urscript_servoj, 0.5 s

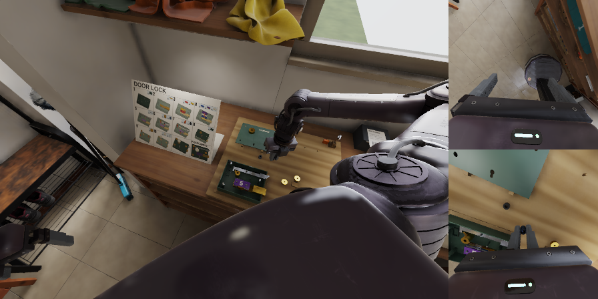R joints 57 88 -84 112 -66 -11 -46, 335 -413 83, 0 0 -100, -38 -93 0, 11. L joints -11 120 10 136 -67 19 146, 332 310 264, 0 0 -100, 0 -100 0, 110. Torso joints 798. Base. Head -30 56. Camera 115 -37 698, 49 -28 -83, -50 -86 0
servoj([1.0005, 1.5358, -1.4579, 1.9570, -1.1470, -0.1845, -0.8049]) # right
rq_move(228) # right
servoj([-0.1865, 2.0925, 0.1824, 2.3790, -1.1655, 0.3243, 2.5440]) # left
rq_move(0) # left
set_torso([0.798])
set_base([0.000, 0.000, 0.0000])
set_head([-0.5269, 0.9687])

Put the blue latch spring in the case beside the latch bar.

servoj([1.0586, 1.3320, -1.5342, 2.1479, -1.2364, -0.3489, 0.0003]) # right
rq_move(255) # right
servoj([-0.1847, 2.0922, 0.1826, 2.3793, -1.1662, 0.3256, 2.5440]) # left
set_base([0.000, 0.000, 0.0002])
set_head([-0.5252, 0.9689])
